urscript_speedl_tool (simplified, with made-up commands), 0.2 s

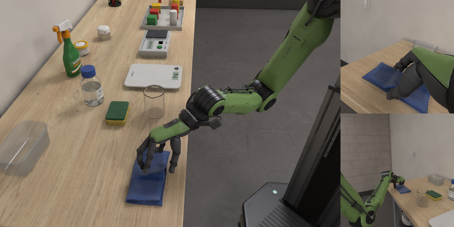R -36 610 511, -21 88 -42, -96 -27 -10, 60, tips 15 8 126, 25 81 129, 6 87 127, -10 41 63. Camera 1551, 0 64 77, 100 1 0

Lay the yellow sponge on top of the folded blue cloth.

speedl(in_tool([0.019, 0.055, -0.160, -0.06, -0.12, 0.06]), a=5)
rq_move(20)
set_thumb([0.000, 0.000, 0.000])
set_index([-0.006, 0.019, -0.003])
set_middle([0.000, 0.000, 0.000])
set_ring([0.000, -0.006, 0.005])
